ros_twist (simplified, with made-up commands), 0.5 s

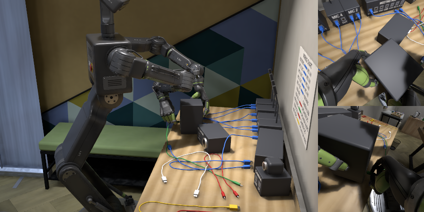R 357 -37 29, 38 -16 -91, -35 -94 2, 0, tips 13 40 104, 18 58 107, 6 45 63, -10 42 56, -22 42 51. L 455 -44 93, -59 -15 -79, -71 57 42, 71, tips 14 -8 124, 24 -95 124, 7 -93 125, -10 -40 64, -22 -39 58. Base. Camera -277 -1715 794, 29 89 -35, 95 -31 0

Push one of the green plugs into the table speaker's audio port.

right_twist: {linear: {x: 0.012, y: -0.003, z: 0.001}, angular: {x: -0.01, y: 0.00, z: -0.26}}
right_gripper: {position: 0.000}
right_thumb: {thumb_x: 0.000, thumb_y: 0.000, thumb_z: 0.000}
right_index: {index_x: 0.000, index_y: 0.000, index_z: 0.000}
right_middle: {middle_x: 0.000, middle_y: 0.000, middle_z: 0.000}
right_ring: {ring_x: 0.000, ring_y: 0.000, ring_z: 0.000}
right_little: {little_x: 0.000, little_y: 0.000, little_z: 0.000}
left_twist: {linear: {x: 0.001, y: 0.000, z: -0.001}, angular: {x: 0.00, y: 0.00, z: 0.00}}
left_gripper: {position: 0.056}
left_thumb: {thumb_x: 0.000, thumb_y: 0.000, thumb_z: 0.000}
left_index: {index_x: 0.000, index_y: 0.000, index_z: 0.000}
left_middle: {middle_x: 0.000, middle_y: 0.000, middle_z: 0.000}
left_ring: {ring_x: 0.000, ring_y: 0.000, ring_z: 0.000}
left_little: {little_x: 0.000, little_y: 0.000, little_z: 0.000}
cmd_vel: {linear: {x: 0.000, y: 0.000}, angular: {z: 0.000}}
